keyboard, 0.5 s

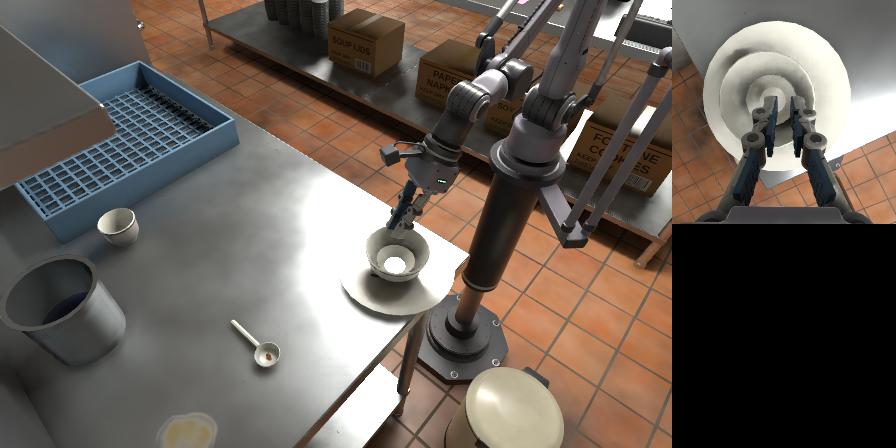R 101 560 507, -38 90 -22, -29 11 95, 13. Camera 655, -1 74 67, 100 2 0

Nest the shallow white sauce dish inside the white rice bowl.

> d43 r74 w25 k9 j15 z42
